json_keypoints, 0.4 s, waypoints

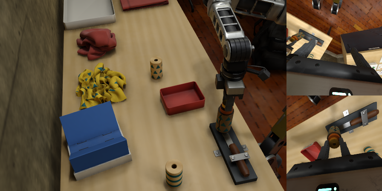R 428 -118 152, 0 0 -100, 48 88 0, 30. L 306 152 352, 0 0 -100, 0 100 0, 110. Base. Camera 917 348 846, -28 -65 -71, -88 46 -7
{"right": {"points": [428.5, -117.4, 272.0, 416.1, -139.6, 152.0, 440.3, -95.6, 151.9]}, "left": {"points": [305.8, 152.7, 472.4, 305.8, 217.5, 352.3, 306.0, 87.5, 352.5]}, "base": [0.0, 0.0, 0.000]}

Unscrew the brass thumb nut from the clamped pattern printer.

{"right": {"points": [428.4, -117.2, 273.7, 435.1, -136.4, 153.8, 421.4, -98.6, 153.7]}, "left": {"points": [305.6, 152.9, 472.4, 305.6, 217.7, 352.3, 305.8, 87.7, 352.5]}, "base": [-0.2, 0.0, 0.000]}
